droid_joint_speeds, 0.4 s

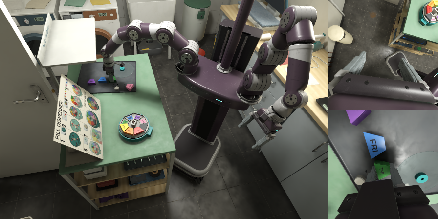R joints 72 56 28 54 0 41 -20, 213 -669 30, 1 -1 -100, -79 -61 0, 37. L joints 32 2 -2 135 37 43 81, 350 258 308, 33 -28 -90, -64 -77 1, 94. Torso joints 796. Base. Camera 912 165 1009, -54 -30 -79, -54 84 4

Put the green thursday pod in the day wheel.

[0.00, -0.11, 0.02, 0.08, 0.00, 0.03, 0.02, 0.71, 0.00, 0.00, 0.00, 0.00, 0.00, 0.00, 0.00, 0.00, 0.000, 0.000, 0.000, 0.000]
